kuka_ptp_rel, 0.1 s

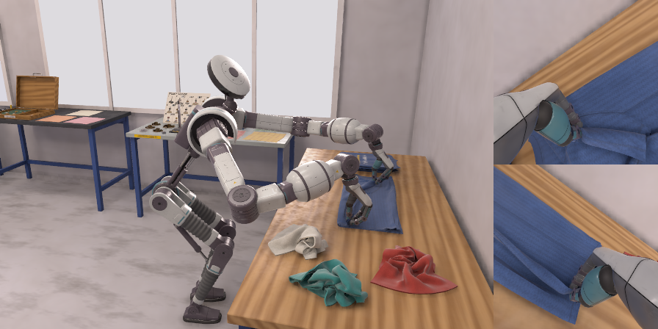R joints 68 63 -22 101 59 -93 33, 698 -498 831, -31 8 -95, 92 -23 -32, 0, tips 21 50 154, 30 67 155, 6 65 154. L joints 114 11 -75 58 65 -79 31, 932 -49 838, -30 8 -95, -92 23 31, 0, tips 20 -47 153, 30 -62 155, 7 -60 153. Torso joints 322. Base. Camera 282 -2073 1587, -2 95 -31, 100 2 0

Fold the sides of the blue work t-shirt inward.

R: SET_thumb({thumb_x -2.0, thumb_y -21.5, thumb_z 7.0})
R: SET_index({index_x 0.5, index_y 17.0, index_z 5.0})
R: SET_middle({middle_x -0.4, middle_y 12.0, middle_z 2.5})
L: SET_thumb({thumb_x -2.0, thumb_y 20.4, thumb_z 6.5})
L: SET_index({index_x 0.5, index_y -18.2, index_z 5.6})
L: SET_middle({middle_x -0.6, middle_y -11.1, middle_z 2.5})
